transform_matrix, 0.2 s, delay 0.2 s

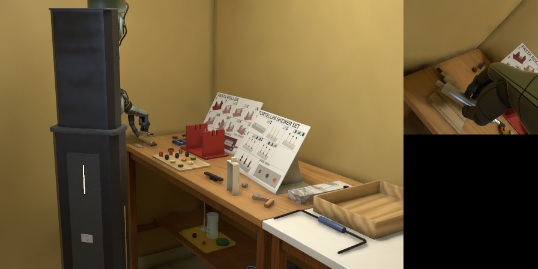R 727 117 916, 4 -13 -99, 84 -53 10, 18, tips 19 37 148, 30 74 151, 8 75 149, -13 49 71. Base. Camera -1750 -801 1523, 95 22 -23, 23 -97 1
matrix: 0.538 0.842 0.036 0.727 0.838 -0.530 -0.133 0.117 -0.093 0.102 -0.990 0.916; gripper: 0.018; thumb: 0.019 0.037 0.148; index: 0.030 0.074 0.151; middle: 0.008 0.075 0.149; ring: -0.013 0.049 0.071
base: 0.000 0.000 0.000

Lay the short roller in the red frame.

matrix: 0.237 0.971 -0.010 0.725 0.940 -0.232 -0.251 0.078 -0.246 0.050 -0.968 0.928; gripper: 0.003; thumb: 0.024 0.072 0.133; index: 0.027 0.052 0.143; middle: 0.007 0.059 0.142; ring: -0.013 0.050 0.068
